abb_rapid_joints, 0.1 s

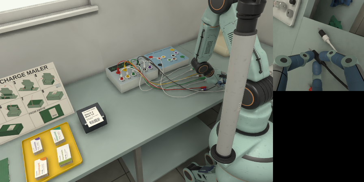R joints 3 24 142 -75 46 -8, 239 -191 42, -15 -69 -70, 14 69 -71, 11, tips 0 -18 146, 12 3 145, -11 2 144. Torso joints 269. Base. Camera -297 667 785, 67 -35 -65, -51 -86 -6
MoveAbsJ [3.2,24.3,142.0,-75.5,46.0,-8.0], vmax, fine, tool0;
g_MoveTo 11.2;
Set_thumb [0.0,-17.6,146.5];
Set_index [11.8,2.9,144.6];
Set_middle [-10.8,2.4,144.4];
Set_torso [269.0];
Set_base [0.0,0.0,0.0];

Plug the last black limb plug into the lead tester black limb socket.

MoveAbsJ [3.2,23.9,141.8,-74.9,45.8,-8.9], vmax, fine, tool0;
g_MoveTo 0.0;
Set_thumb [0.0,-17.4,146.3];
Set_index [-1.2,2.5,138.6];
Set_middle [2.8,1.0,138.2];
Set_base [0.0,0.1,0.0];
